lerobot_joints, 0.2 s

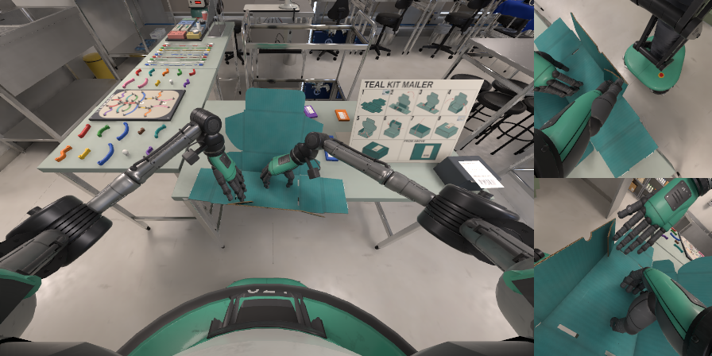R joints 51 30 -65 78 86 -62 -55, 468 -40 797, -6 1 -100, 4 100 0, 60, tips 13 9 124, 21 85 125, 4 82 124, -12 86 121, -27 86 110. L joints 45 31 -49 93 59 -106 -54, 422 174 857, -5 56 -83, 23 81 53, 29, tips 56 -104 74, 27 -145 95, 4 -151 105, -18 -145 97, -40 -122 85. Torso joints 296. Base. Head 0 50. Camera 106 0 1342, 59 0 -81, 0 -100 0
{"right_j1.pos": 51.1, "right_j2.pos": 30.1, "right_j3.pos": -64.5, "right_j4.pos": 78.2, "right_j5.pos": 86.4, "right_j6.pos": -61.5, "right_j7.pos": -55.0, "right_grip.pos": 62, "right_thumb_x.pos": 13.0, "right_thumb_y.pos": 8.8, "right_thumb_z.pos": 123.9, "right_index_x.pos": 21.4, "right_index_y.pos": 85.0, "right_index_z.pos": 125.3, "right_middle_x.pos": 4.1, "right_middle_y.pos": 82.0, "right_middle_z.pos": 123.9, "right_ring_x.pos": -12.4, "right_ring_y.pos": 85.9, "right_ring_z.pos": 121.2, "right_little_x.pos": -26.7, "right_little_y.pos": 85.7, "right_little_z.pos": 110.2, "left_j1.pos": 45.2, "left_j2.pos": 31.2, "left_j3.pos": -48.7, "left_j4.pos": 93.1, "left_j5.pos": 59.2, "left_j6.pos": -105.7, "left_j7.pos": -54.5, "left_grip.pos": 30, "left_thumb_x.pos": 55.9, "left_thumb_y.pos": -103.7, "left_thumb_z.pos": 74.4, "left_index_x.pos": 27.2, "left_index_y.pos": -145.0, "left_index_z.pos": 94.5, "left_middle_x.pos": 4.3, "left_middle_y.pos": -150.9, "left_middle_z.pos": 105.4, "left_ring_x.pos": -17.8, "left_ring_y.pos": -145.0, "left_ring_z.pos": 97.5, "left_little_x.pos": -40.1, "left_little_y.pos": -122.3, "left_little_z.pos": 85.1, "t1.pos": 296.2, "forward.pos": 0.0, "left.pos": 0.0, "turn_left.pos": 0.0, "pan.pos": -0.1, "tilt.pos": 50.0}

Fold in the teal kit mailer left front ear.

{"right_j1.pos": 50.4, "right_j2.pos": 29.7, "right_j3.pos": -64.6, "right_j4.pos": 77.1, "right_j5.pos": 86.7, "right_j6.pos": -61.2, "right_j7.pos": -55.8, "right_grip.pos": 63, "right_thumb_x.pos": 15.5, "right_thumb_y.pos": 9.0, "right_thumb_z.pos": 124.7, "right_index_x.pos": 21.3, "right_index_y.pos": 85.2, "right_index_z.pos": 125.3, "right_middle_x.pos": 3.7, "right_middle_y.pos": 84.9, "right_middle_z.pos": 125.2, "right_ring_x.pos": -12.5, "right_ring_y.pos": 85.7, "right_ring_z.pos": 121.2, "right_little_x.pos": -27.8, "right_little_y.pos": 87.4, "right_little_z.pos": 109.5, "left_j1.pos": 44.2, "left_j2.pos": 34.6, "left_j3.pos": -47.7, "left_j4.pos": 94.1, "left_j5.pos": 60.7, "left_j6.pos": -102.1, "left_j7.pos": -53.7, "left_grip.pos": 30, "left_thumb_x.pos": 56.2, "left_thumb_y.pos": -103.7, "left_thumb_z.pos": 74.3, "left_index_x.pos": 28.2, "left_index_y.pos": -144.1, "left_index_z.pos": 96.0, "left_middle_x.pos": 4.5, "left_middle_y.pos": -152.9, "left_middle_z.pos": 102.3, "left_ring_x.pos": -17.7, "left_ring_y.pos": -145.0, "left_ring_z.pos": 97.4, "left_little_x.pos": -39.7, "left_little_y.pos": -121.7, "left_little_z.pos": 85.7, "t1.pos": 295.7, "forward.pos": 0.0, "left.pos": 0.0, "turn_left.pos": 0.0, "pan.pos": -0.1, "tilt.pos": 50.0}
